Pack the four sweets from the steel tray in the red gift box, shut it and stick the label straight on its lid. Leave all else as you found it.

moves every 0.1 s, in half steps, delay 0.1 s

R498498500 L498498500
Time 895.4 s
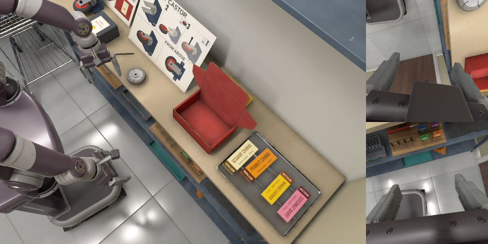C567 R455732303538589526561498421094e394624292 L437724388518596479595489529094e374627382

B501497501
B504490504
B508480508
B512469512
B515461516
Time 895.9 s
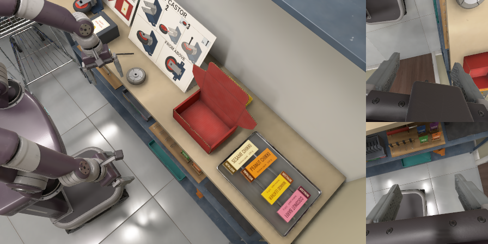C567 R460731301538589527562497422094e399624289 L440723386519596479595488531094e377627379

B519453519
B522447522
B523442524
B524440524
B525439524
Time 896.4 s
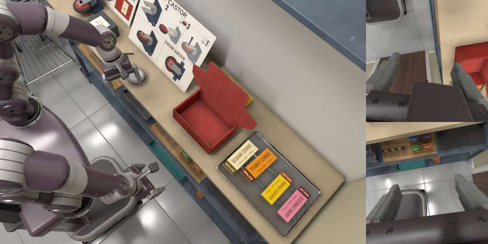C567 R487732292535589530568497427094e424624276 L460723375520596480592489538094e396627364

L500500500 B524440524
B523441524
B521447522
B519452520
B517459517
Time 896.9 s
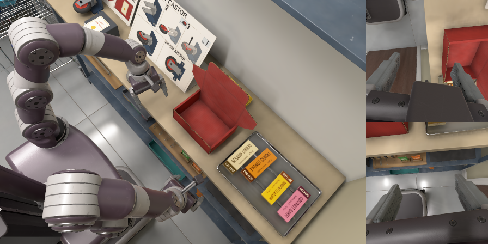C567 R518732284532589533574498433094e457624263 L484724364521596482588489546094e421627348

B513468513
B509477509
B505487505
hold
hold
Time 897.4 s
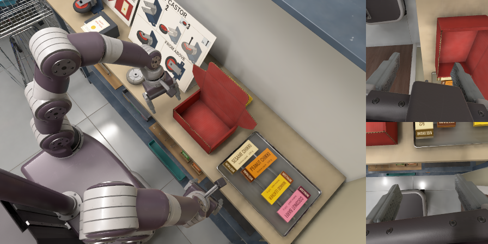C567 R531732282531589534577498436094e473623258 L494724361522596483586489549094e433627341

hold
hold
hold
R508500494494490496474 L501500526512504498460
R516500488484476492500 L501498560524508497460
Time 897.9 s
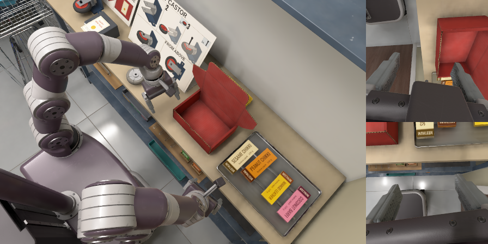C567 R530732282531589534577497437089e473624258 L493724362522596484587488549091e433627341

R526500481474464485500 L504496592538512493460
R539502473468452481500 L507494616552518491472
R553502465459436477500 L513484632560524489500
R563500460451426473500 L519470638564528488500
R571496458447422471500 L527454637570534486500
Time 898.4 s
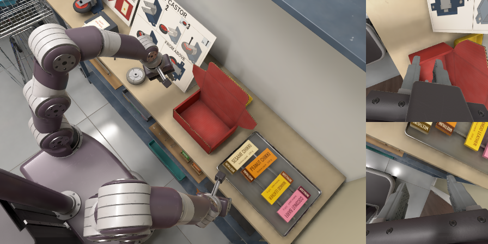C567 R541732275534592522594470483068e480624258 L496721391530593520591466523026e433627344

R577494460445420471500 L533440627572540486500
R581490462445418471500 L543426611574552486500
R583486464443418471500 L550416593576564486500
R583484468441420473500 L551418559572572486500
R587482472441420473500 L547424527566580490500
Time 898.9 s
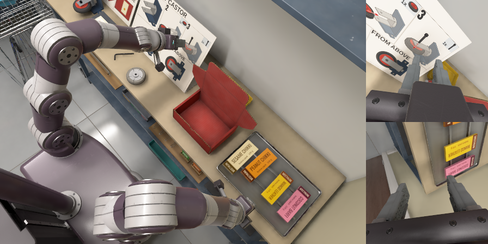C567 R563730265547588506562462568068e491626259 L508705420560561551579461453026e433629349

R585480478441422475500 L534448485558586495500
R583480480439420475500 L517476448550592501500
R580478486437422474500 L490504424536592507500
R580476490437422474500 L464524411526590513500
R576476496437422474500 L446536417516580516500
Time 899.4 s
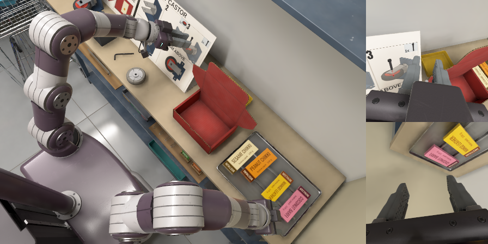C567 R587725260564577501489508599068e503629258 L512698410588546510514495401026e429631357

R572478502435422474500 L440538431510564518500
R566480508435424474500 L449530449504546516500
R562482511435426474500 L463520465500530510500
R558486515433424472500 L478510481500518506500
R550490517435426474500
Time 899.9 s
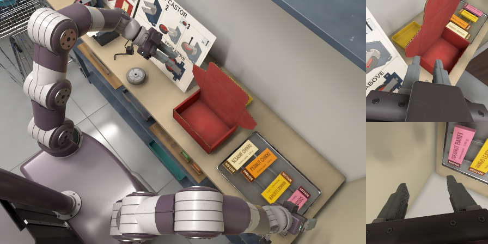C567 R606721262577564510440565546068e513634257 L500706395578557475469500405026e427632361

R542494519433424474500
R536500521433426474500 L498498498
R527506523435426472500
R521510523437426472500
R516516520435424474500
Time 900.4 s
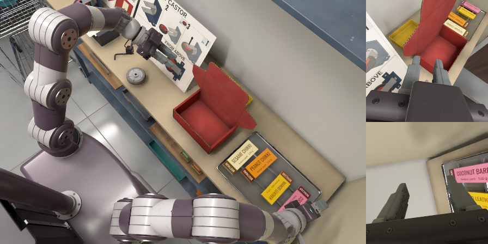C567 R617722268577557529458579456068e522640255 L500706395577558474468500405026e427632361

R510522516435426474500
R502528512435424474500
R496534508437424474500
R492536502443428477500
R488538498446434481500
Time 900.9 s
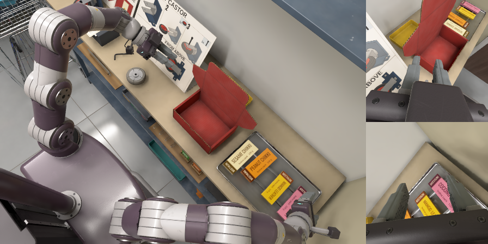C567 R619730272564563544525537410068e529647252 L500706395577558473468500405026e427632361

R486534494456444485500
R488528494466456487500
R492518496476470491500
R494510498484482496500
hold
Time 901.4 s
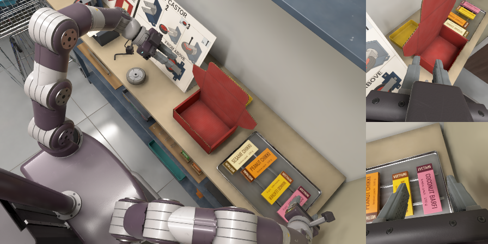C567 R617738270552572546565502424068e534652250 L500706395577558473468500405026e427632361

R496498500
R496496500500500500500
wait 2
R498498500
hold
R496496500 L496498500
L494498500
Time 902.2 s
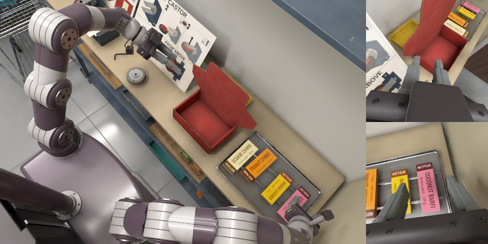C567 R616739270552572546566500425068e534652250 L500706395577558473468500405026e427632361

R496496500
hold
hold
R506514510
R514532520500498498500
R523550531e538540513 Le500500498
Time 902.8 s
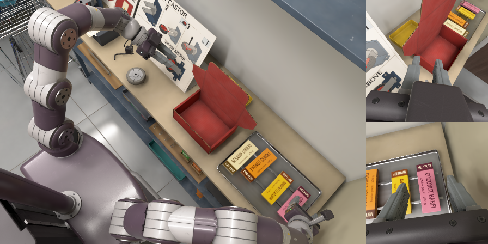C567 R617740271551572546566500425068e534653250 L500706395577558473468500405026e427632361

R527560537
R523560535502498500500
R517550526
R514542518500500498500
R510536510
